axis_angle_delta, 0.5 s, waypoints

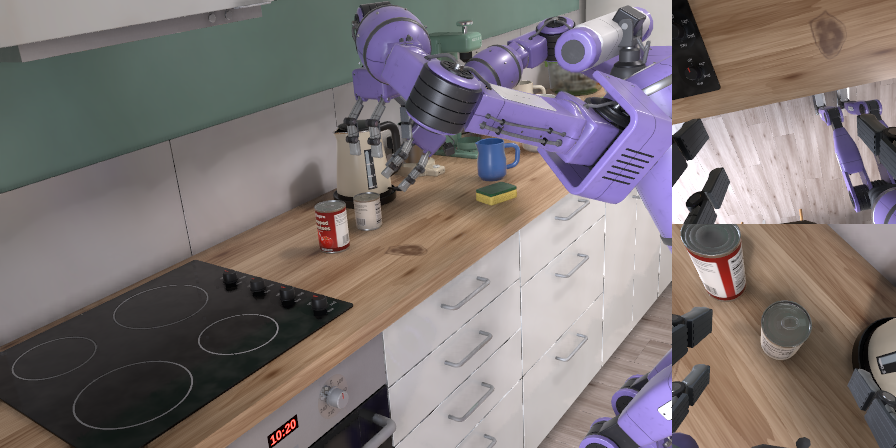R 671 65 132, 54 46 -71, 65 -76 0, 128. L 478 318 289, 0 0 -100, 0 -100 0, 128. Camera -385 1447 665, 63 -69 -35, -76 -64 -11

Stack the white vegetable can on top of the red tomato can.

right position: 4.9 4.1 -8.1
left position: 0.0 0.0 0.0
